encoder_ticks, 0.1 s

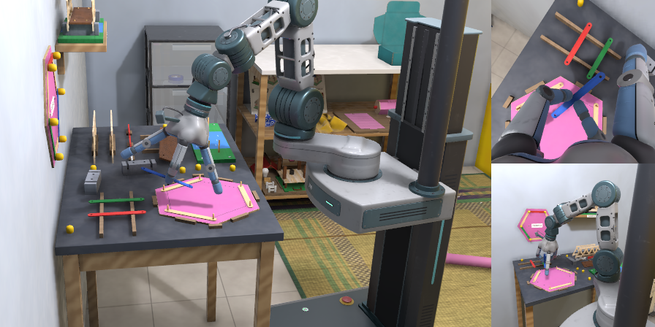R joints 36 -61 0 123 10 35 129, 570 18 861, 36 1 -93, -35 -93 -15, 9, tips 0 -14 157, 116 0 145, 0 14 158, -116 0 145. Torso joints 462. Camera 903 1321 1442, -34 -86 -38, -93 35 4
2461,1350,2053,3452,2165,2452,3521,9,0,-14,157,116,0,145,0,14,158,-116,0,145,462

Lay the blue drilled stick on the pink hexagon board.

2489,1321,1965,3540,2166,2481,3584,0,0,-11,156,117,0,145,0,9,155,-117,0,145,462
